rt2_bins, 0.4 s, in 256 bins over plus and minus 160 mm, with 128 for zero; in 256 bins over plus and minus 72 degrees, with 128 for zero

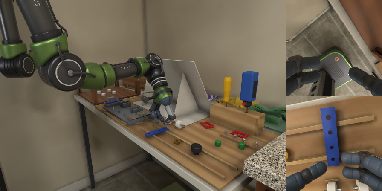R 494 -235 45, 0 -1 -100, 7 100 -1, 20, tips 0 -19 129, 12 18 131, -12 18 131. L 327 423 159, 0 0 -100, 75 -66 0, 40, tips 0 29 129, 12 -28 131, -12 -28 131. Base. Camera 44 -775 366, 54 80 -28, 82 -57 -5

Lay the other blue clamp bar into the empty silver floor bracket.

0 128 127 112 128 129 128 214 128 128 128 128 128 128 128 128 128 128 128 128 128 128 128 175 128 128 128 128 128 128 128 128 128 128 128 128
